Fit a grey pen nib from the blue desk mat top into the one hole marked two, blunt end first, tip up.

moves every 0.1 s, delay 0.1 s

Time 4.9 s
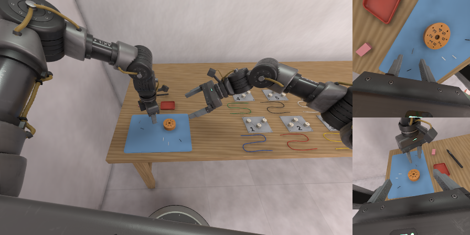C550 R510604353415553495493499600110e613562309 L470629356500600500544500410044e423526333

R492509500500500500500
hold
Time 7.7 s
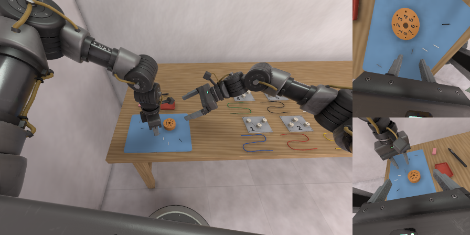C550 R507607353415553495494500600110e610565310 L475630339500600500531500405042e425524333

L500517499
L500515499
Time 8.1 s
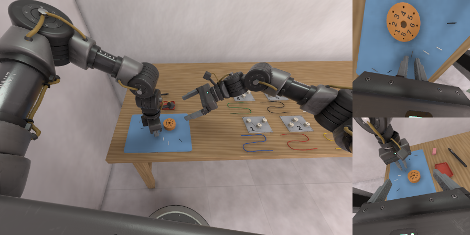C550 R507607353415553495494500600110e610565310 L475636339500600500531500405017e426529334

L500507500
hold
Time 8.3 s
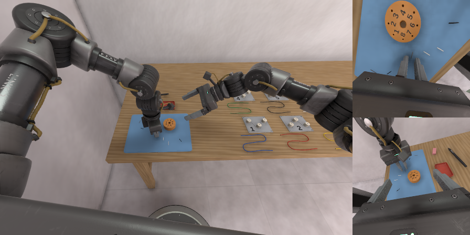C550 R507607353415553495494500600110e610565310 L475637339500600500531500405017e426531335

hold
hold
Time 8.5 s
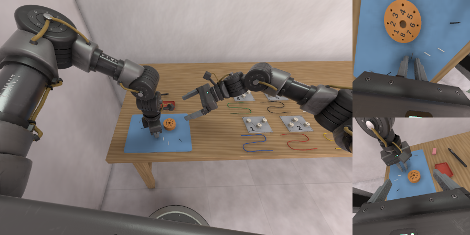C550 R507607353415553495494500600110e610565310 L475638339500600500531500405017e426531335

L500501499
L500502499
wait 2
L500502500500501500483
hold
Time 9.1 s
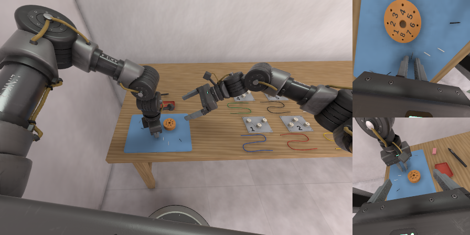C550 R507607353415553495494500600110e610565310 L475638339500600500531500405017e426531335

hold
hold
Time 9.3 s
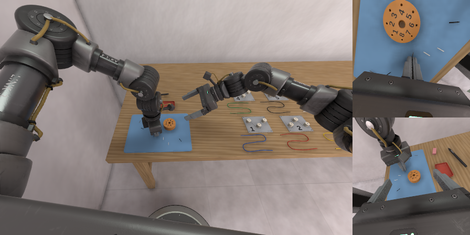C550 R507607353415553495494500600110e610565310 L475638339500600500530500405001e426531335

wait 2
R496501501500500500460 L500492501e500490498
R492502502500500500460 L501482502500500497500
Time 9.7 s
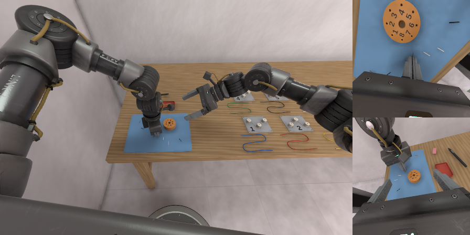C550 R507607353415553495494500600110e610565310 L475638339500600500530500405001e426531335

R488503503500500500460 L503472504501503488500
R486503503500500500460 L504471506501505479500
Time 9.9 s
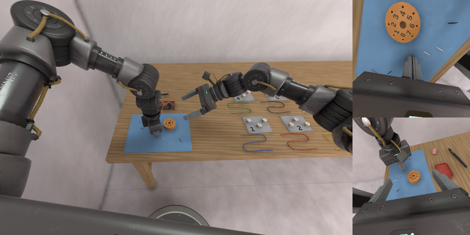C550 R506607353415553495494500600099e609565311 L475635339501600500530500405001e425529334

R484503503500500500460 L505475510502507474500
R483504504500500500460 L507481513503507472500
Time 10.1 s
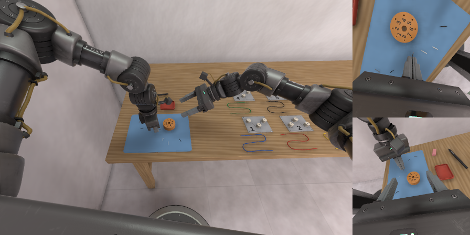C550 R503608354415553495494500600070e607566312 L476629340513599501527497404001e415527332

R485504505500501500460 L510487515504506472500
R486504504500500500473 L512491517504506471500e449529483
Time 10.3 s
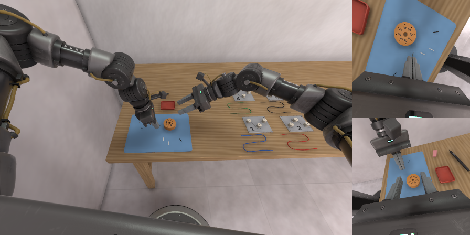C550 R500608354415553495494500600041e605566313 L478625343531595502521495402001e404529329

R486503504 L512494518505506472500
R485503503 L512496519505506472500
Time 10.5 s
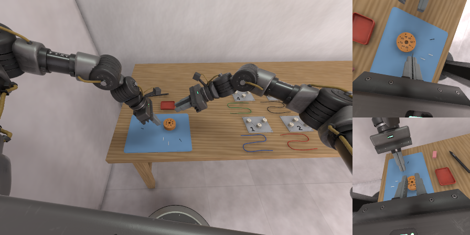C550 R497609355415553495494500600014e602567314 L480623346548588503517494402001e393535326

R484504504 L512496519506505472500
R485504504 L511496519506504472500
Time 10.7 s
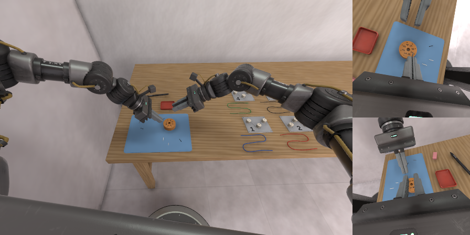C550 R494610356415553495494500600014e599567315 L482623349563578504511495401001e387541323

R488503503 L510494517505503479500
R492502502 L508493514503502486500
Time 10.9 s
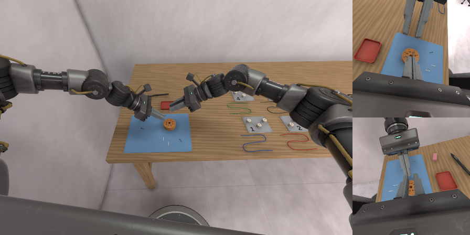C550 R491611357415553495494500600014e596568316 L484622353576565505508498400001e382549320

L507494508502501493500
R500500500
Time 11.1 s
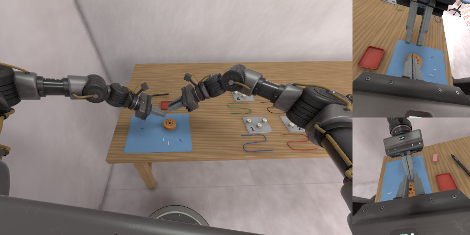C550 R490611357415553495494500600014e595568316 L486620356582557505506500400001e381553320

L501500500
hold
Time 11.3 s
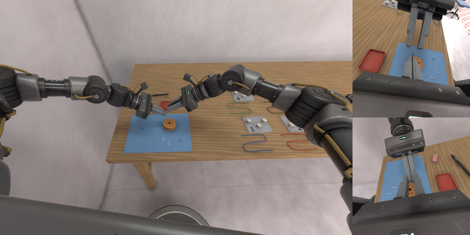C550 R489611357415553495494500600014e594568317 L486620357584555505506500400001e381554320

hold
R497505500
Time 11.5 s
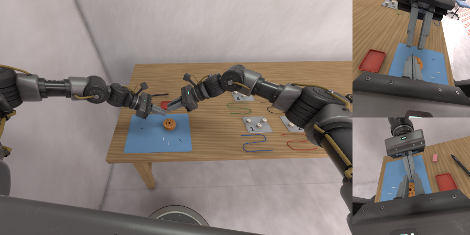C550 R489611357415553495494500600014e594568317 L486620357584554505506500400001e381554320

R495510499
R493512499
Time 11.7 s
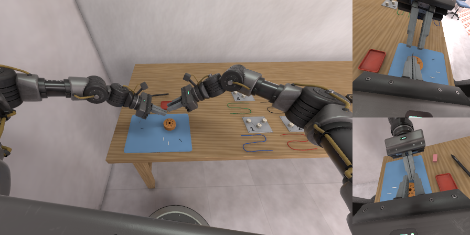C550 R489611357415553495494500600014e594568317 L486620357584554505506500400001e381554320

R495508499
R497504500
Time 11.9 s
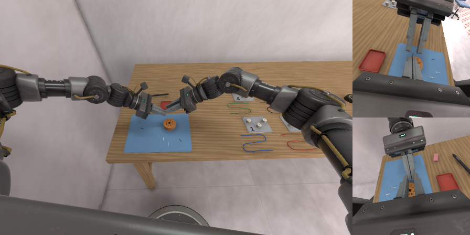C550 R488614357415553495494500600014e593570317 L486620357584554505506500400001e381554320

hold
R500500500
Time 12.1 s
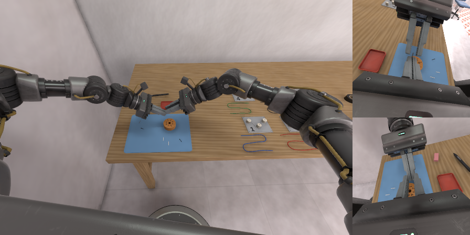C550 R487615357415553495494500600014e592570317 L486620357584554505506500400001e381554320

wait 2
R500500500500500500486
hold
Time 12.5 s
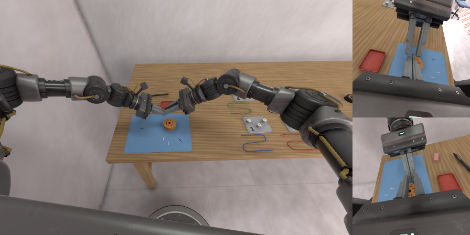C550 R487615357415553495494500600014e592570317 L486620357584554505506500400001e381554320

hold
hold
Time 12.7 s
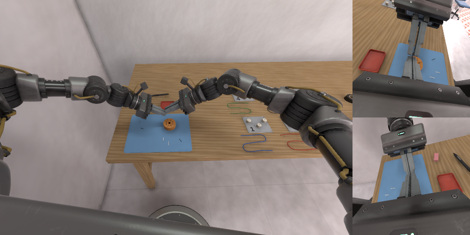C550 R487615357415553495494500600001e592570317 L486620357584554505506500400001e381554320

hold
hold
L500499499500500500512
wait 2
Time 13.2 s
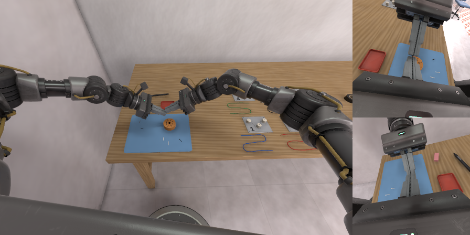C550 R487615357415553494494500600001e592570317 L486620357584554505506500400001e381554320

hold
hold
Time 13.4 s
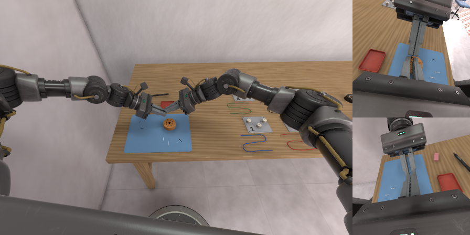C550 R487615357415553495494500600001e592570317 L486620357584554505506500400013e381554320

hold
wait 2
R500501499500500498500 L492495491500500504500
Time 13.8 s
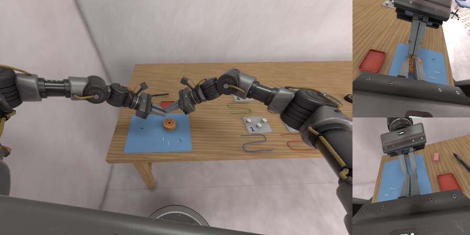C550 R487615357415553495494500600001e592570317 L486620357584554505506500400012e381554319

R500503500500500495500 L486492480500500509500
R499506500501500487500 L487492463500500513500e491474492
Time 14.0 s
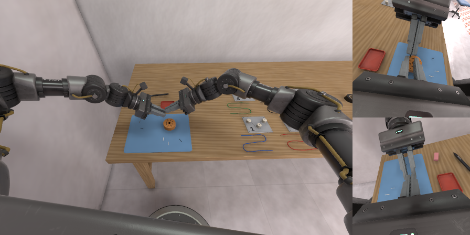C550 R487615357416554495494500600001e592570317 L484619355582557505506500400012e380553319

R498509499501500480500 L495499450499500515500e498474498
R498512500501500476500 L504506443499500516500e512477507
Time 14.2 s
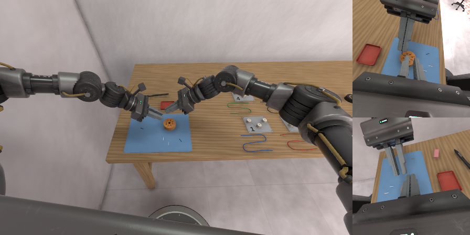C550 R486616357421561495494500600001e590567318 L482617347577564505506501400012e378548317

R499514500501500475500 L510510445499501516500e521484514
R499516500502500475500 L512511456499501513500e527488517
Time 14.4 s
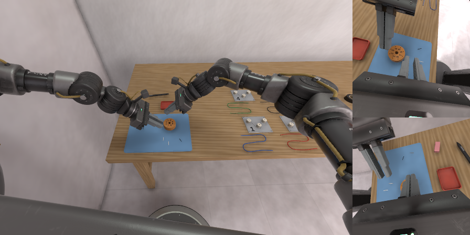C550 R486619357432573495494501600001e584562321 L484619337570572505507500400012e379544318

R499517500502500476500 L511510470499500509500
R499514501501500482500 L507506485
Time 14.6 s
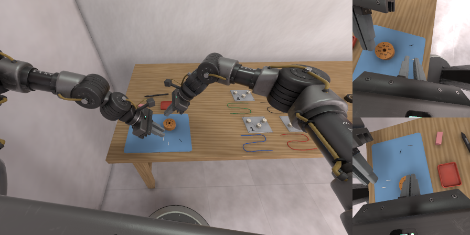C550 R486623357445583496494500600001e576556322 L486621329564577504506500400012e384542321

R499511501501501489500 L503503494500500502500
R500507500
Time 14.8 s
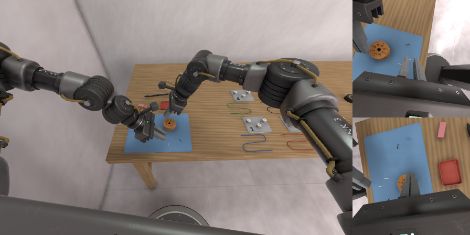C550 R486625357454589497494500600001e568552323 L487622326562579504507500400012e388541323

hold
hold
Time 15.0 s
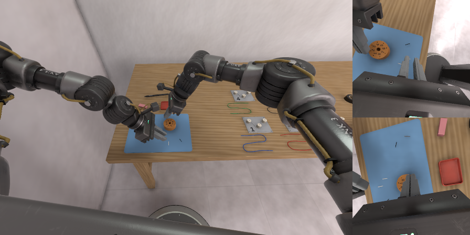C550 R486626357456590498495500600001e566552323 L487622326561579504506500400012e388541324

hold
hold
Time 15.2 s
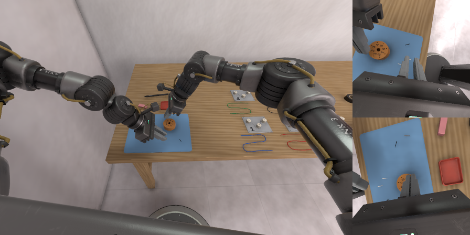C550 R486627357456590498495500600001e565552323 L487622326561579504506500400012e388541324

hold
hold
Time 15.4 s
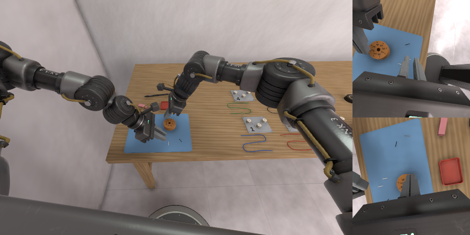C550 R486627357456590498495500600001e566552323 L487622326561579504506500400012e388541324

hold
hold
hold
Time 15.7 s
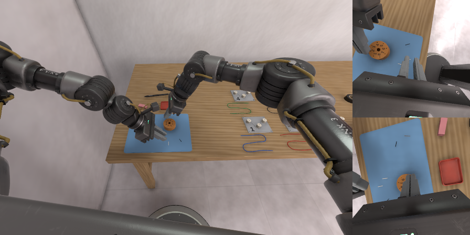C550 R486626357456590498495500600001e566552323 L487622326561579504506500400012e388541324

R501502500
R501505500
R501505500
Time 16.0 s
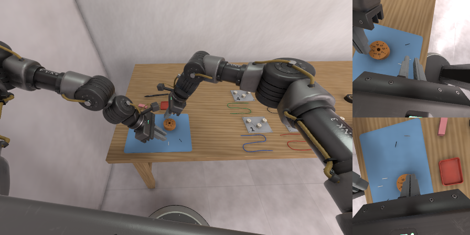C550 R486627357456590498494500600001e566552323 L487622326561579504506500400012e388541324

R500504500
hold
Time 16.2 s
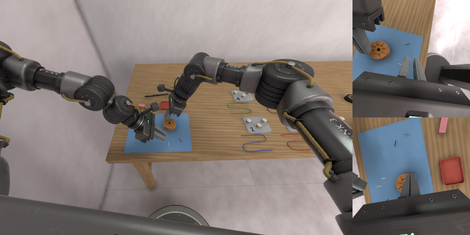C550 R486628357456590498494500600001e566553323 L487622326561579504506500400012e388541324

R500502499
R500502499
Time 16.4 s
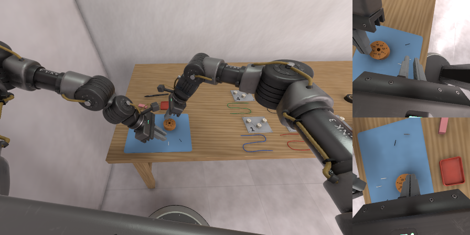C550 R486628357456590498494500600001e566553323 L487622326561579504506500400012e388541324

R500503499
hold
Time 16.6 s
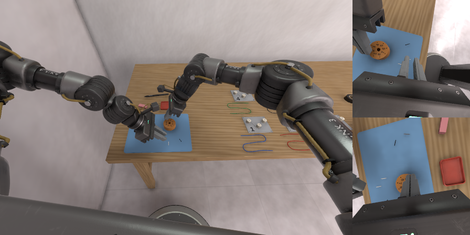C550 R486629357456590498495499600001e566553323 L487622326561579504506500400012e388541324

hold
R500500500
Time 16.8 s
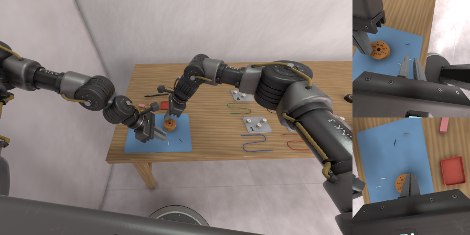C550 R486629357456590498495500600001e566554323 L487622326561579504506500400012e388541324

hold
R500501500
R500503500
R500504500
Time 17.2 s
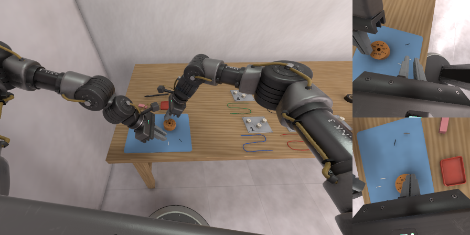C550 R486629357456590498494500600001e565554323 L487622326561579504506500400012e388541324

R500504500
hold
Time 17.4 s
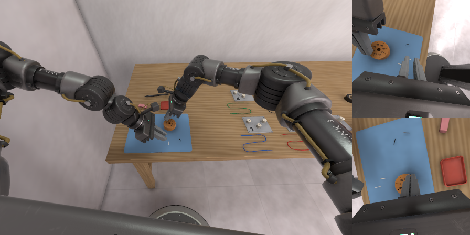C550 R486630357456590498494500600001e565555323 L487622326561579504506500400012e388541324

hold
R500501500499500500513
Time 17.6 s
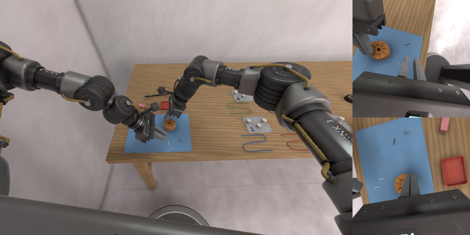C550 R486630357456590498495499600001e565555323 L487622326561579504506500400012e388541324

hold
hold
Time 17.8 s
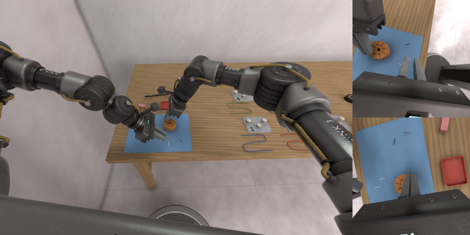C550 R486631357456590497495500600007e565555323 L487622326561579504506500400012e388541324

hold
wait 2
R502489500500500500536 L499491499500500500538
